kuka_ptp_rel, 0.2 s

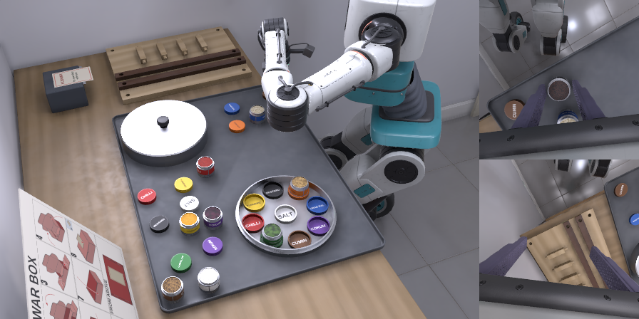R joints 124 17 -106 68 -59 98 -132, 514 -107 253, 0 0 -100, 0 100 0, 128. L joints 84 58 -84 135 97 -93 90, 281 199 39, -14 -3 -99, -22 98 0, 53. Torso joints 273. Base. Camera 100 1378 983, 19 -69 -69, -97 -25 -1

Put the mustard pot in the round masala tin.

L: PTP_REL {A1 -0.07, A2 0.00, A3 0.00, A4 -0.02, A5 -0.03, A6 0.05, A7 -0.03}
L: GRIP(34.8)
